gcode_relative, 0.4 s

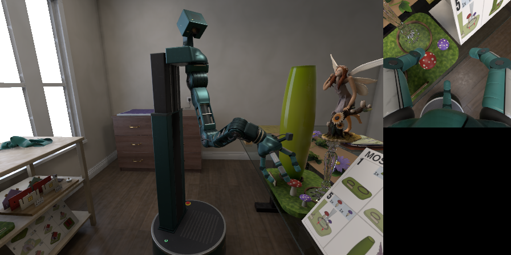R 525 -332 119, 53 -28 -80, -76 -58 -29, 100, tips 0 -58 153, 50 29 152, -50 29 152. Base. Camera 415 -1021 458, -34 91 -24, 94 34 -2

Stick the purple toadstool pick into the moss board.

G91 G1 X-51.9 Y34.1 Z15.4 A-3.2 B-5.6 C-6.8 S100.8
